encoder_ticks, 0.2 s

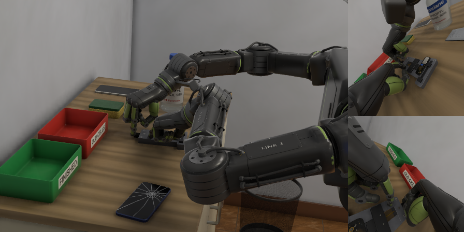R joints 74 47 -77 97 71 -42 11, 572 -121 22, 18 17 -97, 73 64 25, 0, tips 21 44 80, 16 54 126, 6 43 74, -10 40 66, -22 39 59. L joints 72 18 -79 109 35 -78 65, 471 -66 9, 13 -9 -99, -90 41 -15, 0, tips 33 -78 95, 29 -114 119, 5 -41 64, -10 -37 58, -22 -37 54. Torso joints 234. Camera 261 1212 617, 14 -92 -37, -98 -18 7
2890,2583,1176,3152,2861,1571,2171,0,21,44,80,16,54,126,6,43,74,-10,40,66,-22,39,59,2863,2248,1144,3290,2441,1159,2788,0,33,-78,95,29,-114,119,5,-41,64,-10,-37,58,-22,-37,54,234

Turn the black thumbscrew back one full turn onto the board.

2895,2589,1181,3146,2879,1565,2154,0,21,44,80,17,48,125,7,44,74,-10,40,66,-22,39,59,2862,2238,1135,3257,2480,1142,2770,0,33,-79,95,23,-84,126,5,-41,64,-10,-38,58,-22,-38,55,234
